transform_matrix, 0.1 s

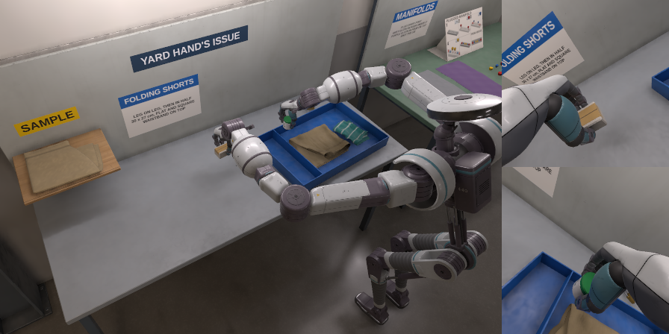R 840 191 986, 0 0 -100, 100 0 0, 45, tips 22 22 154, 30 86 154, 6 89 154. L 852 592 1007, 1 0 -100, -100 2 -1, 46, tips 21 -23 153, 30 -89 154, 6 -89 155. Base. Camera -302 1318 2328, 54 -42 -73, -59 -80 2
right matrix: -0.004 1.000 0.000 0.840 1.000 0.004 0.000 0.191 0.000 0.000 -1.000 0.986; gripper: 0.045; thumb: 0.022 0.022 0.154; index: 0.030 0.086 0.154; middle: 0.006 0.089 0.154
left matrix: -0.017 -1.000 0.009 0.852 -1.000 0.017 -0.004 0.592 0.004 -0.009 -1.000 1.007; gripper: 0.046; thumb: 0.021 -0.023 0.153; index: 0.030 -0.089 0.154; middle: 0.006 -0.089 0.155
base: 0.000 0.000 0.000

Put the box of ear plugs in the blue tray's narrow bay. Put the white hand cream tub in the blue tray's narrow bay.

right matrix: -0.005 1.000 0.006 0.831 1.000 0.005 0.001 0.226 0.001 0.006 -1.000 0.982; gripper: 0.031; thumb: 0.022 0.030 0.153; index: 0.030 0.082 0.154; middle: 0.007 0.085 0.153
left matrix: -0.017 -1.000 0.008 0.841 -1.000 0.017 -0.005 0.611 0.005 -0.008 -1.000 1.008; gripper: 0.031; thumb: 0.022 -0.030 0.152; index: 0.030 -0.084 0.154; middle: 0.006 -0.086 0.154
